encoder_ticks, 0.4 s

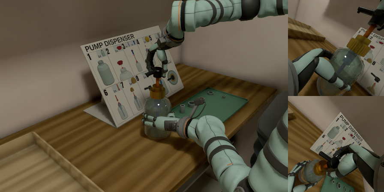R joints 79 17 -71 88 82 -119 136, 486 48 230, -1 -1 -100, 97 -24 -1, 44, tips 13 11 104, 21 67 105, 5 67 105. L joints 9 13 -46 89 99 57 -26, 479 60 78, 79 -56 -24, -58 -81 0, 81, tips 13 13 102, 19 -82 106, 3 -82 106. Torso joints 357. Base. Camera 44 629 513, 58 -68 -45, -76 -64 -2
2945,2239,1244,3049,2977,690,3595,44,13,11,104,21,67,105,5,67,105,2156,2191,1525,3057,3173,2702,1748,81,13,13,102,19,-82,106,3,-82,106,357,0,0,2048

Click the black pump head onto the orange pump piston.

2955,2244,1250,3056,2995,677,3601,44,13,11,104,20,67,105,5,67,105,2156,2191,1525,3058,3175,2702,1747,68,12,2,104,18,-60,107,4,-70,106,357,0,0,2048
